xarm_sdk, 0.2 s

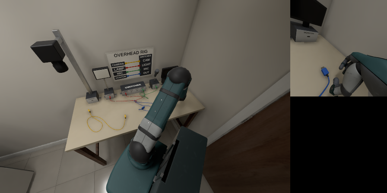R 24 -620 914, 18 -19 -96, -36 -93 12, 18, tips 17 24 107, 17 70 107, 6 44 74. Base. Head -59 47. Camera -19 104 1629, 36 -59 -73, -86 -52 0
arm.set_servo_cartesian([24.3, -619.7, 914.4, 173.1, -13.8, -19.6])
arm.set_gripper_position(160)
arm.move_thumb(16.8, 23.8, 106.6)
arm.move_index(17.0, 70.3, 107.3)
arm.move_middle(6.2, 43.5, 74.2)
base.move(0.0, 0.0, 0.0)
head.move(-58.8, 46.6)

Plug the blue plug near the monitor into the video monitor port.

arm.set_servo_cartesian([21.2, -616.3, 908.6, 172.0, -26.1, -30.0])
arm.set_gripper_position(158)
arm.move_thumb(16.8, 23.9, 106.6)
arm.move_index(16.9, 70.1, 107.5)
arm.move_middle(6.2, 43.4, 74.4)
